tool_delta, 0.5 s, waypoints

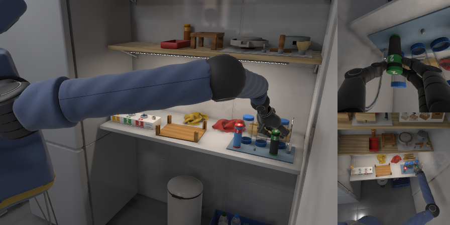R 518 531 1177, 52 75 42, -63 0 77, 30, tips 0 -26 175, 15 28 177, -15 25 177. Base. Camera 652, 0 34 94, 100 0 0

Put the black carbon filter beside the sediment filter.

R479500476500500501485t500524490i500478493m500480493 B500500500
